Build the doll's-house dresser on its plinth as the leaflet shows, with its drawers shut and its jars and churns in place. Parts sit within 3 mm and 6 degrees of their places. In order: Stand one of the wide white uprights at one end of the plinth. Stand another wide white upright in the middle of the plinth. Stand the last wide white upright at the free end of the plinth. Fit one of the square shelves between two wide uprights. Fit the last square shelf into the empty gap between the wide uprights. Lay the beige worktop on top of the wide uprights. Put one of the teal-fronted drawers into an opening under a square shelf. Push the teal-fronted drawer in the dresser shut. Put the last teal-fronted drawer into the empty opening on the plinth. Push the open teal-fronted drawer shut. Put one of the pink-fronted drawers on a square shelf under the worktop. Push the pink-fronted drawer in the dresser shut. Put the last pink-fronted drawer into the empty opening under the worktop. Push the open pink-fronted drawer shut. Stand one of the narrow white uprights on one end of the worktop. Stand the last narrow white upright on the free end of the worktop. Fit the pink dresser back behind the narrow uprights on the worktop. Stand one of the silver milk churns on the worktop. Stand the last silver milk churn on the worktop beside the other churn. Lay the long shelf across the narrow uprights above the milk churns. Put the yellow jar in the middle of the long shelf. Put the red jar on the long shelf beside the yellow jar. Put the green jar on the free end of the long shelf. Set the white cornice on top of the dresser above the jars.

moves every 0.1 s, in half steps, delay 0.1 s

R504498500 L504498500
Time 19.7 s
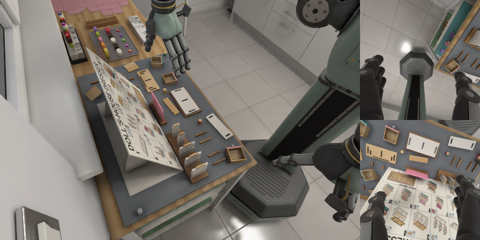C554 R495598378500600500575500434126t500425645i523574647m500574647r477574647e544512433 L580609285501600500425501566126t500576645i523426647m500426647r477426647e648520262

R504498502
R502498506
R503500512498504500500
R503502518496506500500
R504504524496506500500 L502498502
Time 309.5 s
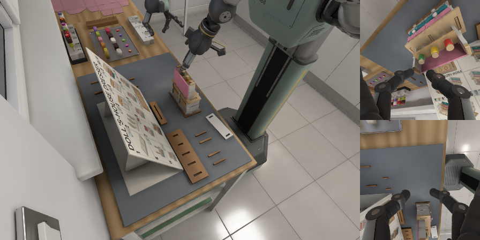C554 R485618449501600500588499547036t500472645i523602629m500526647r477602629e501522517 L513622400461592510475500403022t500521645i523397629m500481647r477397629e569522333

L503498499
L503508499
L502524496
L502534496
L504532497
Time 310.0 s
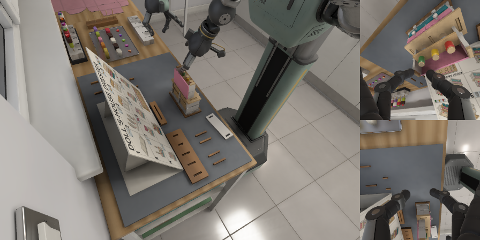C554 R485618449501600500588499547036t500472645i523602630m500526647r477602629e501522517 L513624400461592510475500403022t500521645i523397629m500481647r477397629e568524333

L503520499
L503506499
L504500500
hold
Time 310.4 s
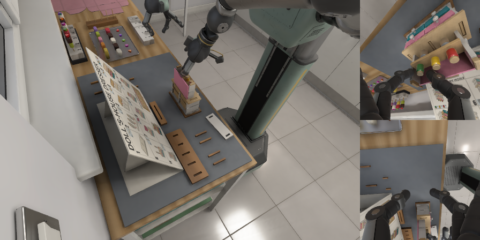C554 R485618449501600500588499547036t500472645i523602630m500526647r477602629e501522517 L513629399461592510475500403022t500521645i523397629m500481647r477397629e566527333

hold
hold
hold
L500498500
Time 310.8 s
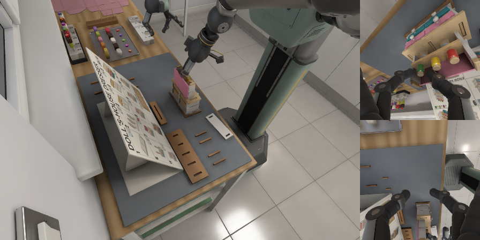C554 R485618449501600500588499547036t500472645i523602630m500526647r477602629e501522517 L513629399461592510475500403022t500521645i523397629m500481647r477397629e566527333

hold
hold
hold
Lt500497500m500504500
Lt500495500m500505500
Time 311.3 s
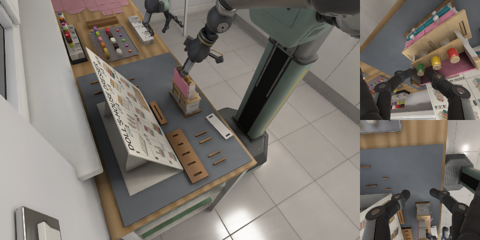C554 R485618449501600500588499547036t500472645i523602630m500526647r477602629e501522517 L513629400461592510475500403022t500521645i523397629m500481647r477397629e566527333

Lm500505500
Lt500495500m500506500
Lt500495500m500505500
Lt500495500m500501500
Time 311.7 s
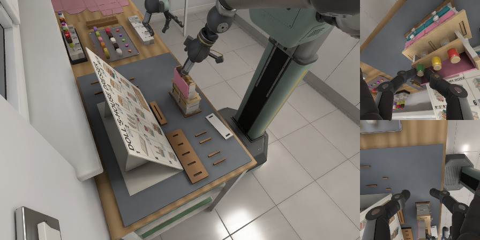C554 R485618449501600500588499547036t500472645i523602629m500526647r477602629e501522517 L513629400461592510475500403012t500516645i523397629m500487647r477397629e566527333

L503498499t500498499i500501501m500505498r500501501
Lt500495497i500506505m500511495r500505504
Lm500512494r500506505
Lt500495498i500506505m500510496r500506505
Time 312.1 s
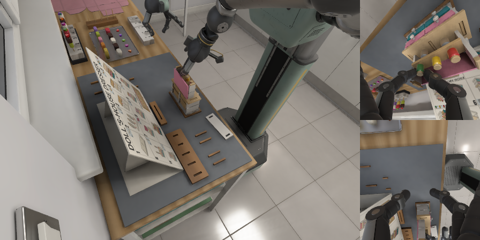C554 R485618449501600500588499547036t500472645i523602629m500526647r477602629e501522517 L513629399461592510475500403009t500515645i523400631m500488647r477400631e566527333

Lt500496499i500506505m500506498r500506505
Lt500496499i500506505m500505499r500506505
Lr500506505
Li500501500r500503502
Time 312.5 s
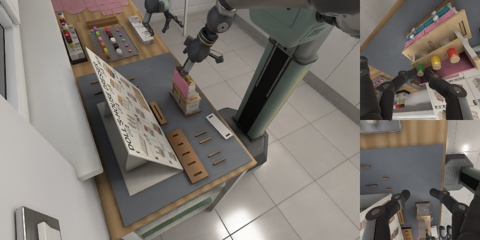C554 R485618449501600500588499547036t500472645i523602630m500526647r477602629e501522517 L513629399461592510475500403010t500515645i523406637m500488647r477406636e566527333

Li500498498r500500499
L503490499i500497497r500497497
L504476500
L513466497e517476497
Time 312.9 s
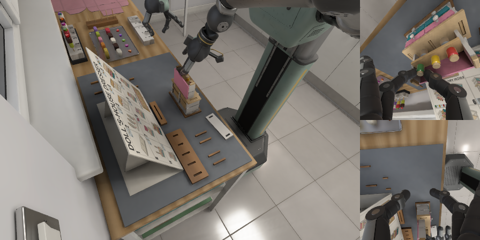C554 R485618449501600500588499547036t500472645i523602630m500526647r477602629e501522517 L513628399461592510475500403010t500515645i523409639m500488647r477411640e567527333

L525464495e523470494
R503496499 L526478493e518484491
L516496495
L500514500
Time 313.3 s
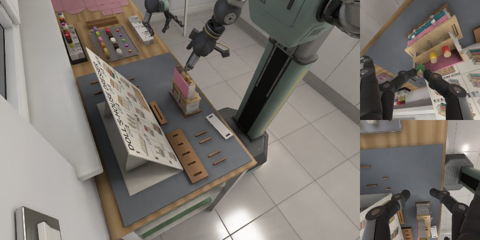C554 R485618449501600499588499547036t500472645i523602630m500526647r477602629e501522517 L517622399461592510475500403010t500515645i523409639m500487647r477410639e571521332

L485524503
L484522505
L492510503
hold
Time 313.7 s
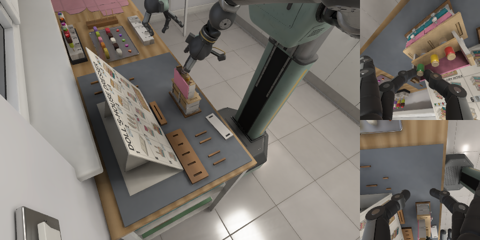C554 R484618449501600500588499547036t500472645i523602630m500526647r477602629e501522517 L514626399461592510475500403010t500515645i523409639m500487647r477410639e568525332

hold
hold
hold
L497504496504500497500
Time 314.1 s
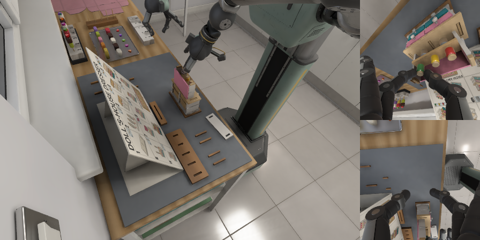C554 R485618449501600500588499547036t500472645i523602629m500526647r477602629e501522517 L514626399461592510475500403010t500515645i523409639m500487647r477410639e568525333

L494510495506500496500
L496512495
L501510498503500499500
hold
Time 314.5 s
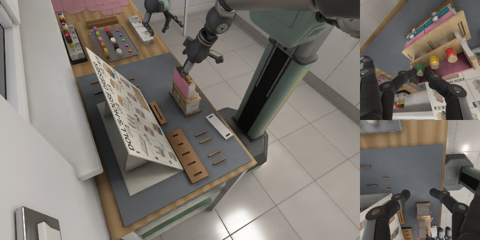C554 R484618449501600500588499547036t500472645i523602630m500526647r477602629e501522517 L513629399463592512475503403010t500515645i523409639m500487647r477410639e568527331

L503500499
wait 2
Lt500498500i500497498m500503499r500497498
Lt500501500i500499500m500501500r500499500
Lm500499500
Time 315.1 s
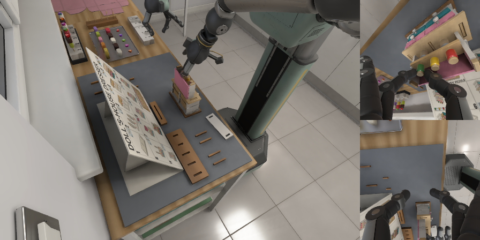C554 R484618449501600500588499547036t500472645i523602629m500526647r477602629e501522517 L513629399463592513475504403010t500515645i523409639m500487647r477409639e568528330

Lt500501500m500499500
Lt500501500i500501501m500499500r500501501
Lt500502500i500502502m500498500r500500501
Lt500504500m500497500
Li500501500
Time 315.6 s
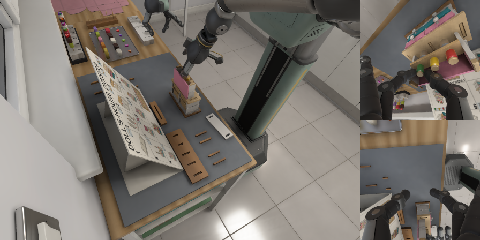C554 R484618449501600500588499547036t500472645i523602630m500526647r477602629e501522517 L513629399463592513475504403014t500517645i523410639m500485647r477409639e568528330

Lt500502500i500494496m500497500r500496497
Lt500500499i500490493m500499500r500494495
Lt500499500i500491494m500500499r500495496
Li500490492r500490492
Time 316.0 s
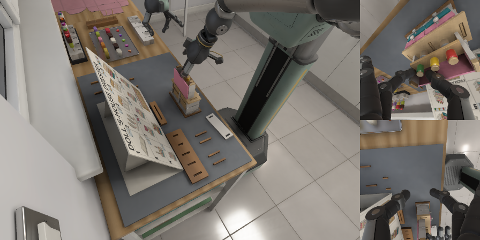C554 R484618449501600500588499547036t500472645i523602629m500526647r477602629e501522517 L513629399463592513475504403019t500519645i523407637m500483647r477408638e568528330

L503492499i500493494r500490492
L503480499i500493494
L503470499i500496496r500496496
L504468500i500496496r500497497
